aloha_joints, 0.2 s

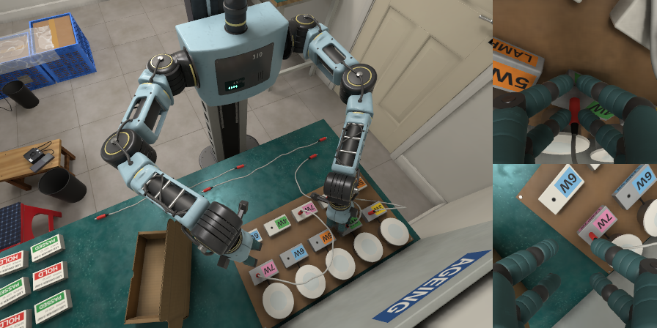R joints 90 40 -73 70 88 -96 -15, 593 -246 200, 11 13 -98, 70 69 18, 28, tips 19 -22 131, 19 22 131, -19 22 131, -19 -22 131. L joints 93 9 -111 57 80 -70 -6, 641 99 50, 33 20 -92, -50 87 1, 2, tips 19 9 131, 19 -9 131, -19 -10 131, -19 10 131. Torso joints 642. Base. Camera 665 -276 816, -41 22 -88, 44 90 2
[1.615, 0.149, -1.940, 1.003, 1.403, -1.227, -0.112, 0.02, 0.019, 0.009, 0.131, 0.019, -0.009, 0.131, -0.019, -0.010, 0.131, -0.019, 0.010, 0.131, 1.568, 0.704, -1.272, 1.229, 1.527, -1.682, -0.258, 0.25, 0.019, -0.022, 0.131, 0.019, 0.022, 0.131, -0.019, 0.022, 0.131, -0.019, -0.022, 0.131, 0.642, 0.000, 0.000, 0.000]

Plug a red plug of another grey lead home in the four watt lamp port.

[1.610, 0.169, -1.940, 1.024, 1.400, -1.204, -0.140, 0.00, 0.019, 0.005, 0.131, 0.019, -0.004, 0.131, -0.019, 0.000, 0.127, -0.019, -0.001, 0.127, 1.564, 0.706, -1.267, 1.246, 1.538, -1.685, -0.232, 0.25, 0.019, -0.022, 0.130, 0.019, 0.022, 0.131, -0.019, 0.022, 0.131, -0.019, -0.022, 0.131, 0.642, 0.000, 0.000, 0.000]
